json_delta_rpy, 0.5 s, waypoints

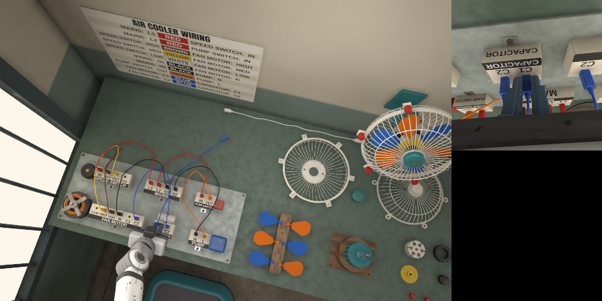R 447 121 53, 53 0 -85, 2 100 1, 11. Base. Camera 436 -116 1255, 26 6 -96, 24 -97 0

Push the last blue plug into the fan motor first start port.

{"arm": {"position": {"x": -10.1, "y": 0.1, "z": 19.4}, "rotation": {"roll": 0.0, "pitch": -0.1, "yaw": -0.1}, "grip": 0.20}, "base": {"forward": 0.3, "left": 0.0, "turn_left": 0.0}}
